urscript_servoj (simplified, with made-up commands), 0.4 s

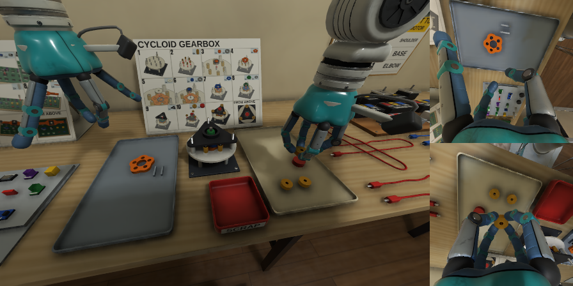R joints 72 63 -86 126 77 -73 19, 349 -230 95, 0 1 -100, 49 87 0, 19, tips 0 -16 124, 16 0 123, 0 16 123, -16 0 123. L joints 76 48 -72 107 -94 87 -54, 427 156 161, -1 0 -100, -61 -79 0, 22, tips 0 18 123, 92 0 112, 0 -18 123, -91 0 113. Torso joints 460. Base. Head -10 38. Camera 162 -15 286, 77 -14 -62, -18 -98 0
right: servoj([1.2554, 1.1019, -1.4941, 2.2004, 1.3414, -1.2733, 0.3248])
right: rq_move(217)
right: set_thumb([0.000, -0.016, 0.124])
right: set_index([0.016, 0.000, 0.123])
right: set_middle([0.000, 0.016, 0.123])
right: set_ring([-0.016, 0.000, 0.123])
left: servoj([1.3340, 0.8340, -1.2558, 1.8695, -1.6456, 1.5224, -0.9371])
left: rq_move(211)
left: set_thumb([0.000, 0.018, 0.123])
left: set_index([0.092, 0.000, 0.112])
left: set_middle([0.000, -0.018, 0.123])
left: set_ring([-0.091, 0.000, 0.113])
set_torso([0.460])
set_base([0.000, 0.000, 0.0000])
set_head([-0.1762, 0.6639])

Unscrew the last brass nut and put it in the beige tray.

right: servoj([1.1032, 1.2616, -1.5178, 2.2373, 1.2264, -1.1780, 0.5264])
right: rq_move(247)
right: set_thumb([0.000, -0.002, 0.116])
right: set_index([-0.003, 0.000, 0.112])
right: set_middle([0.000, -0.003, 0.113])
right: set_ring([0.001, 0.000, 0.114])
left: set_index([0.096, 0.000, 0.108])
left: set_middle([0.000, -0.017, 0.123])
left: set_ring([-0.095, 0.000, 0.109])
set_base([0.000, 0.000, 0.0002])
